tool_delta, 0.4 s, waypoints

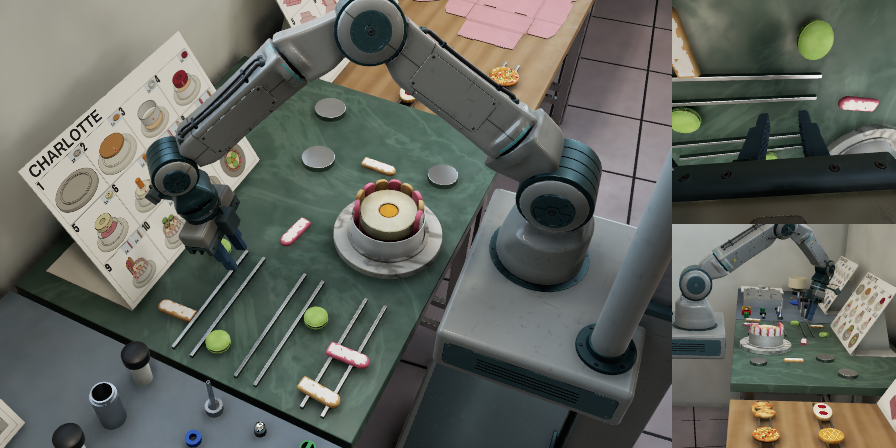R -178 990 837, 31 95 4, 32 -14 94, 31. Base. Camera 1065, 0 74 67, 100 1 0

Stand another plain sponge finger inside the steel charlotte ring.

R595403500518531510500 B500500500
